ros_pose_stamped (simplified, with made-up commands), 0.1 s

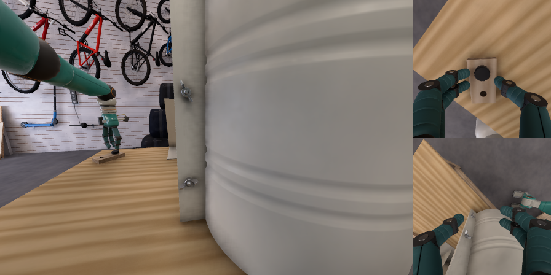R 564 -228 996, 1 1 -100, -99 -12 -1, 60, tips 0 -39 146, 12 38 146, -12 37 147. L 427 753 676, 2 1 -100, 0 -100 -1, 40, tips 0 29 145, 12 -28 147, -12 -28 147. Base. Head 34 12. Camera 161 53 844, 81 55 -21, 56 -83 0
right_pose: {position: {x: 0.5637, y: -0.2285, z: 0.9959}, orientation: {x: -0.747, y: 0.665, z: 0.000, w: 0.006}}
right_gripper: {position: 0.0596}
right_thumb: {thumb_x: 0.0000, thumb_y: -0.0392, thumb_z: 0.1458}
right_index: {index_x: 0.0115, index_y: 0.0376, index_z: 0.1464}
right_middle: {middle_x: -0.0115, middle_y: 0.0373, middle_z: 0.1468}
left_pose: {position: {x: 0.4269, y: 0.7532, z: 0.6759}, orientation: {x: -1.000, y: 0.000, z: -0.008, w: 0.005}}
left_gripper: {position: 0.0396}
left_thumb: {thumb_x: 0.0000, thumb_y: 0.0287, thumb_z: 0.1451}
left_index: {index_x: 0.0115, index_y: -0.0278, index_z: 0.1465}
left_middle: {middle_x: -0.0115, middle_y: -0.0282, middle_z: 0.1465}
base: {forward: 0.0000, left: 0.0000, turn_left: 0.000}
head: {pan: 0.600, tilt: 0.208}

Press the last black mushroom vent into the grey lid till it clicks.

right_pose: {position: {x: 0.5638, y: -0.2283, z: 0.9956}, orientation: {x: -0.747, y: 0.665, z: 0.000, w: 0.005}}
right_gripper: {position: 0.0597}
right_thumb: {thumb_x: 0.0000, thumb_y: -0.0394, thumb_z: 0.1458}
right_index: {index_x: 0.0115, index_y: 0.0371, index_z: 0.1464}
right_middle: {middle_x: -0.0115, middle_y: 0.0377, middle_z: 0.1468}
left_pose: {position: {x: 0.4271, y: 0.7526, z: 0.6699}, orientation: {x: -1.000, y: 0.000, z: -0.008, w: 0.005}}
left_gripper: {position: 0.0397}
left_thumb: {thumb_x: 0.0000, thumb_y: 0.0284, thumb_z: 0.1453}
left_index: {index_x: 0.0115, index_y: -0.0273, index_z: 0.1466}
left_middle: {middle_x: -0.0115, middle_y: -0.0275, middle_z: 0.1468}
base: {forward: 0.0001, left: 0.0000, turn_left: 0.000}
